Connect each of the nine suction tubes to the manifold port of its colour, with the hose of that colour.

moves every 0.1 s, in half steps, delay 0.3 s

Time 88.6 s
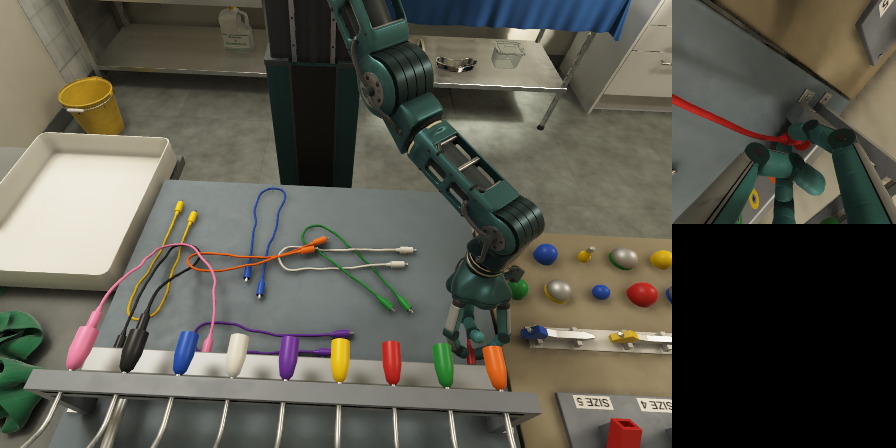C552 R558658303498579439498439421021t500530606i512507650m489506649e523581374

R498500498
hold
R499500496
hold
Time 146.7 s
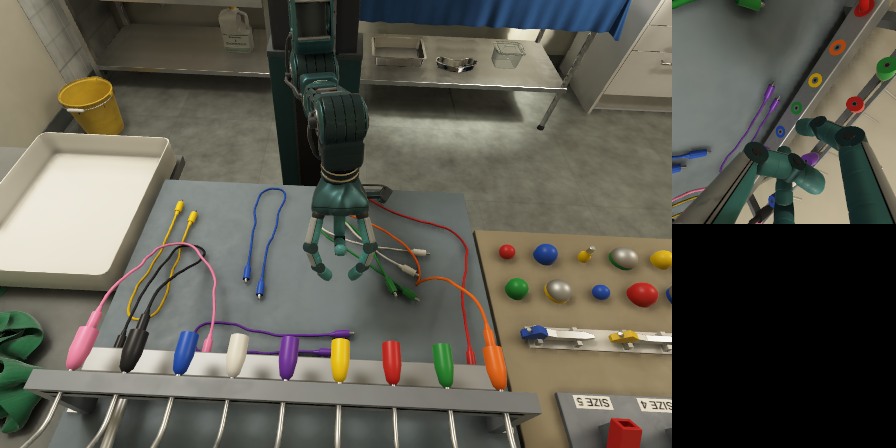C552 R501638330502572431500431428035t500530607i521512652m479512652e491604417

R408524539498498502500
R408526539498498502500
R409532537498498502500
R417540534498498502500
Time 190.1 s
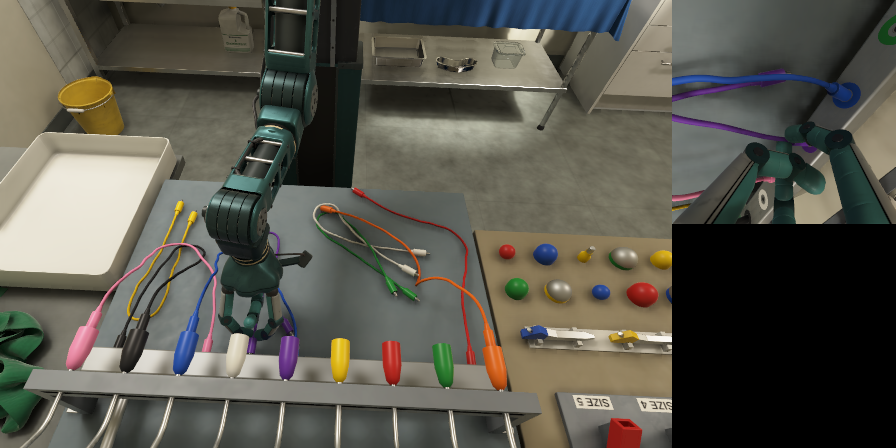C552 R468659310498585448495448415017t500530607i509505648m492505647e481599390

R494492458t500500499
R494490456
R495494460
R495490460
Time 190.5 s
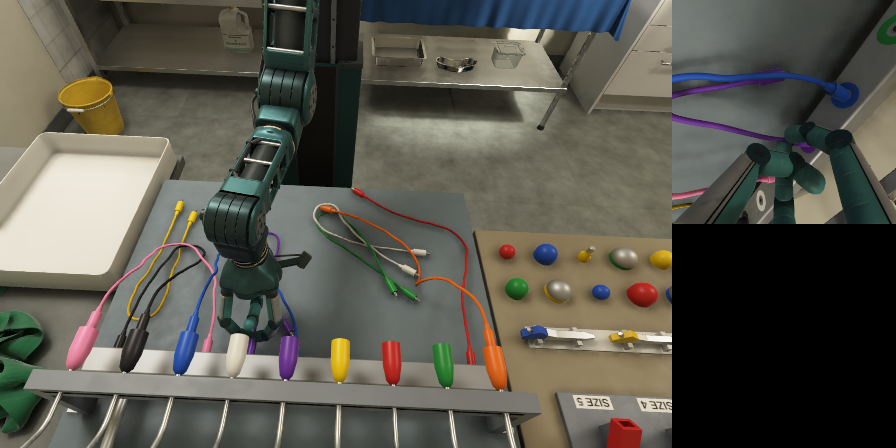C552 R469658309498586449496449414016t500530607i508505648m492505647e481597387

R495490464
R497492486
R498496509
R497498505
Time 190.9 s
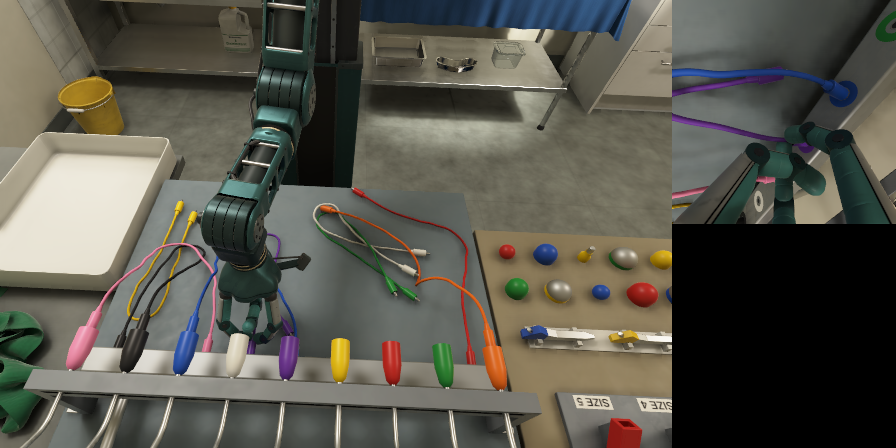C552 R468658308499587450496450414016t500530606i508505647m492505647e481596385

R499500494
hold
hold
hold
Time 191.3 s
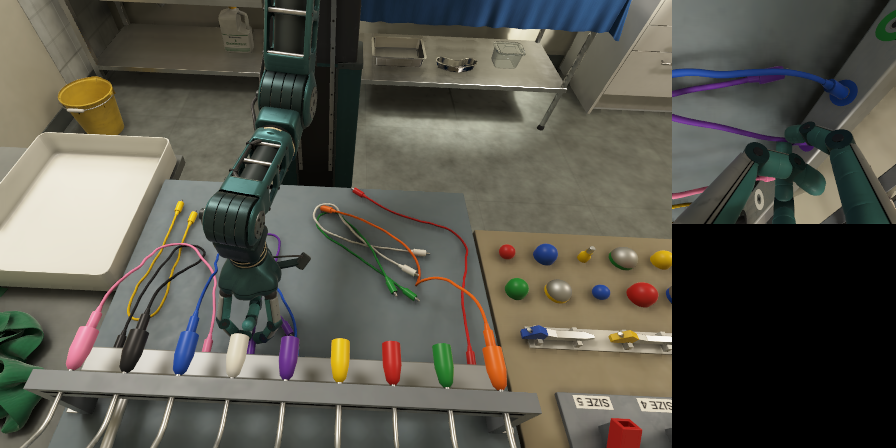C552 R468658308498585448496448415016t500530606i509505648m492505647e481598389

Ri497498496m503498497
Ri511506498m489506498
R499498494
Ri511506498m489506498
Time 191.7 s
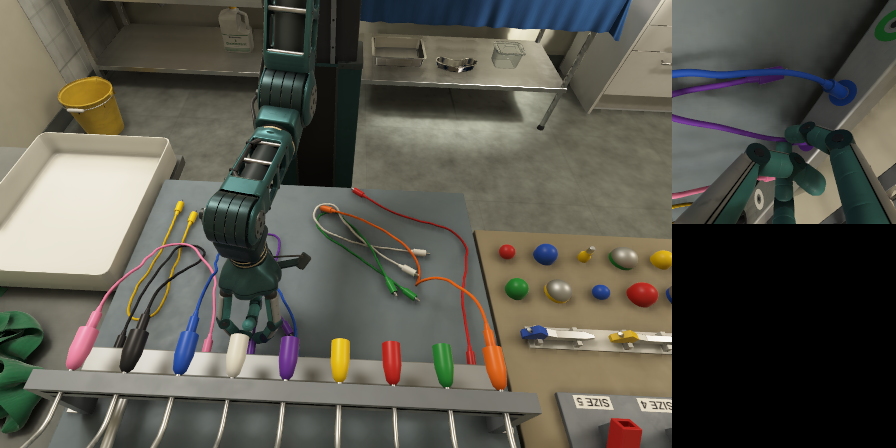C552 R468658308498585448496448415017t500530606i509505648m492505647e481598388

Ri513508500m489507502
Ri505503504m495503505
Ri499499505m501500505
Ri495497504m503498504
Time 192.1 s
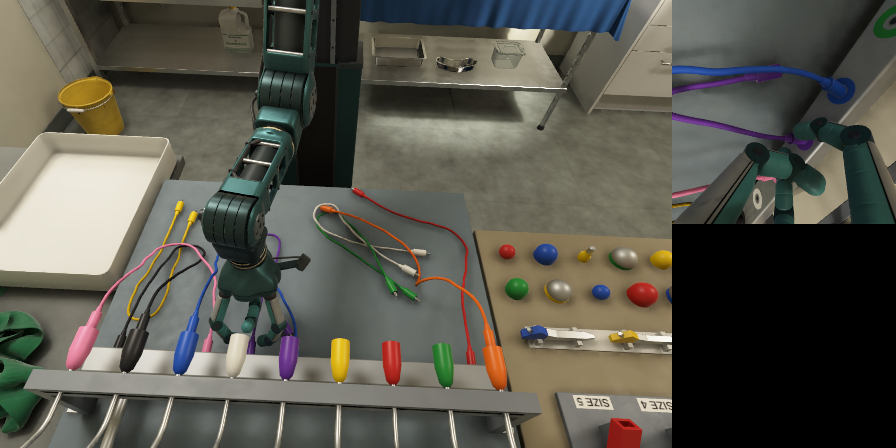C552 R468658308498585447496447415033t500530606i519511645m481511645e481598388

Ri497498503m503498503
hold
Ri500500502
hold
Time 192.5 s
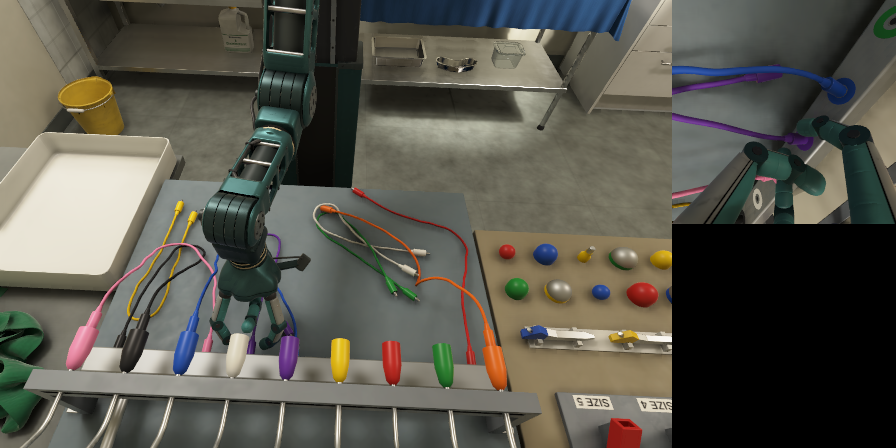C552 R468658308498585447496447415036t500530606i521512650m479512651e481598388

R500498502
R503484516500498500500
R509470529498494500500
R523472538494486499500
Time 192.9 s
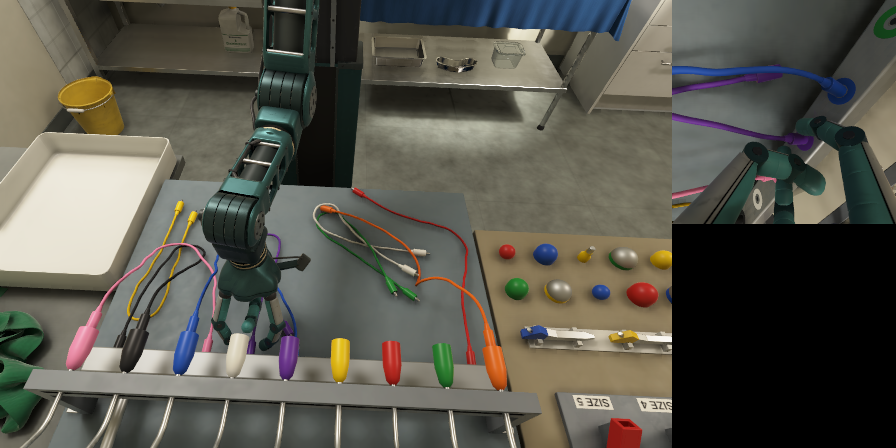C552 R468658308498585447496447415035t500530606i521512652m480512652e481598388

R534480541492480499500
R531500535492480499500
R523518526492484499500
R514518512496490499500
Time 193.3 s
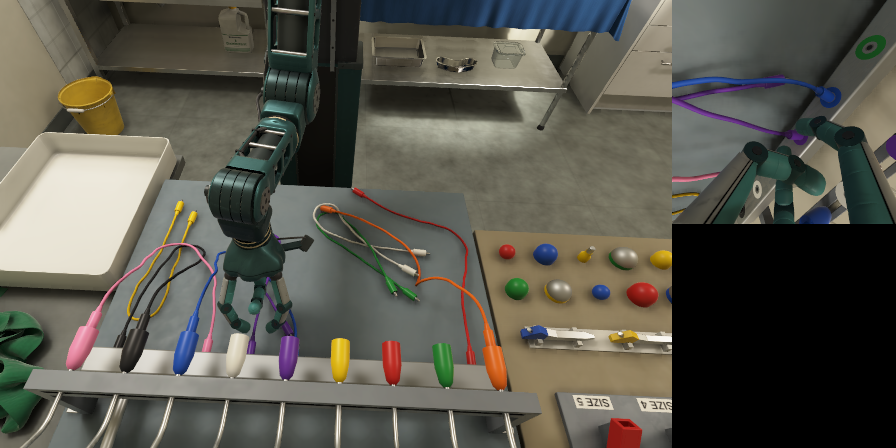C552 R472653314502583445502445417035t500530606i521512653m480512652e482600394

R505508503
hold
hold
R495508497498490500500
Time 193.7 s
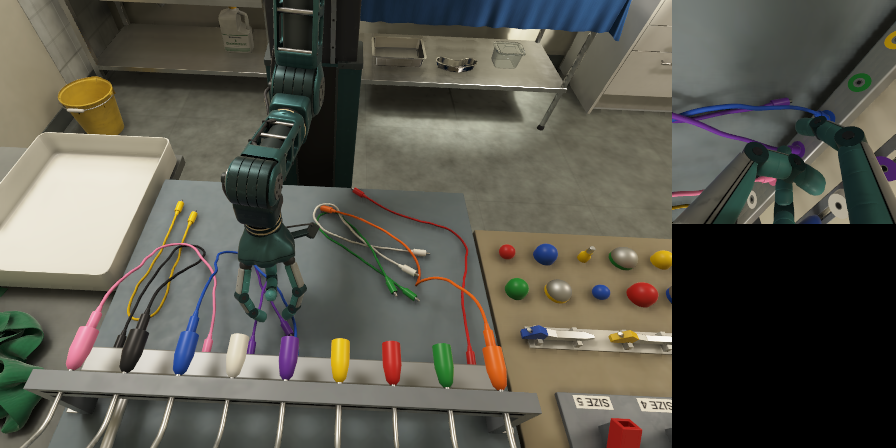C552 R476655319508581442511441420035t500530606i521512653m480512652e484603403

R493516495498480500500
R491524496498476500500
R493530497498474500500
R500530500500478500500
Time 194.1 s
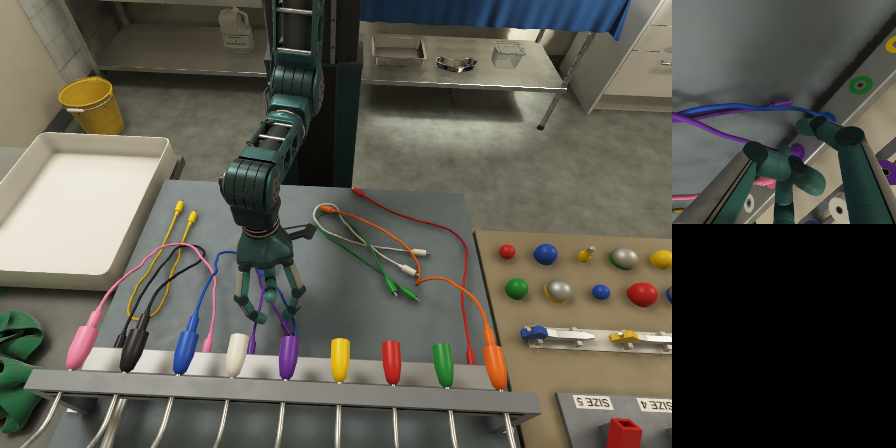C552 R476656318511580442515441421035t500530606i521512653m480512652e484603403

R506528501500486500500
R517524505
R524520508
R520522507
